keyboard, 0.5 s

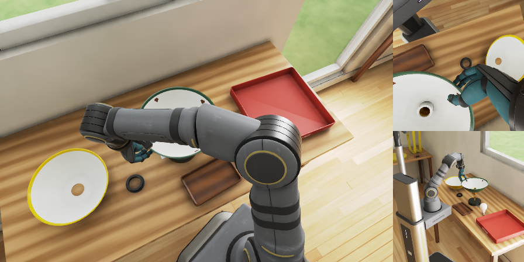R -119 609 273, 53 65 55, -45 76 -47, 24, tips 13 21 104, 20 58 105, 5 57 105. Base. Camera 797, 1 88 47, 100 -1 0

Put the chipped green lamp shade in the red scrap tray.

> d2 f5 w3 x3 thumb 0 3 0 index 0 -3 0 middle 0 -3 0
